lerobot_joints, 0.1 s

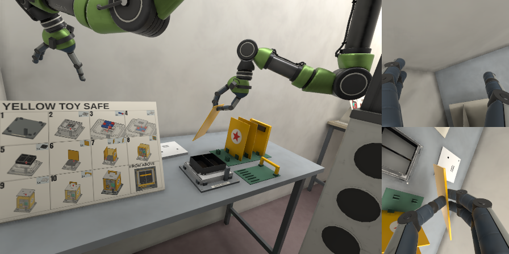R joints -32 -13 121 5 -112 8, 390 -20 244, 50 30 -81, 75 31 58, 0, tips 0 -6 144, 12 7 146, -12 7 146. L joints 31 40 63 33 -110 20, 701 479 339, 59 -2 -80, -50 -80 -35, 126, tips 0 75 145, 12 -74 147, -12 -74 147. Torso joints 830. Base. Camera -138 570 410, 72 -62 -32, -62 -78 11
{"right_j1.pos": -31.7, "right_j2.pos": -12.6, "right_j3.pos": 120.9, "right_j4.pos": 5.0, "right_j5.pos": -111.7, "right_j6.pos": 8.1, "right_grip.pos": 0, "right_thumb_x.pos": 0.0, "right_thumb_y.pos": -5.8, "right_thumb_z.pos": 143.8, "right_index_x.pos": 11.5, "right_index_y.pos": 7.4, "right_index_z.pos": 146.1, "right_middle_x.pos": -11.5, "right_middle_y.pos": 7.3, "right_middle_z.pos": 146.1, "left_j1.pos": 31.3, "left_j2.pos": 39.7, "left_j3.pos": 63.3, "left_j4.pos": 33.5, "left_j5.pos": -109.9, "left_j6.pos": 20.4, "left_grip.pos": 100, "left_thumb_x.pos": 0.0, "left_thumb_y.pos": 75.2, "left_thumb_z.pos": 145.4, "left_index_x.pos": 11.5, "left_index_y.pos": -74.1, "left_index_z.pos": 146.5, "left_middle_x.pos": -11.5, "left_middle_y.pos": -74.1, "left_middle_z.pos": 146.5, "t1.pos": 830.3, "forward.pos": 0.0, "left.pos": 0.0, "turn_left.pos": 0.0}

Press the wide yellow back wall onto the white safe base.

{"right_j1.pos": -35.1, "right_j2.pos": -11.2, "right_j3.pos": 120.5, "right_j4.pos": -8.6, "right_j5.pos": -111.3, "right_j6.pos": -23.9, "right_grip.pos": 0, "right_thumb_x.pos": 0.0, "right_thumb_y.pos": 21.7, "right_thumb_z.pos": 124.2, "right_index_x.pos": 11.5, "right_index_y.pos": -18.3, "right_index_z.pos": 131.4, "right_middle_x.pos": -11.5, "right_middle_y.pos": -17.4, "right_middle_z.pos": 131.5, "left_j1.pos": 31.3, "left_j2.pos": 39.7, "left_j3.pos": 63.3, "left_j4.pos": 33.5, "left_j5.pos": -109.9, "left_j6.pos": 20.4, "left_grip.pos": 100, "left_thumb_x.pos": 0.0, "left_thumb_y.pos": 75.2, "left_thumb_z.pos": 145.4, "left_index_x.pos": 11.5, "left_index_y.pos": -74.1, "left_index_z.pos": 146.5, "left_middle_x.pos": -11.5, "left_middle_y.pos": -74.1, "left_middle_z.pos": 146.5, "t1.pos": 830.3, "forward.pos": 0.1, "left.pos": 0.1, "turn_left.pos": 0.0}
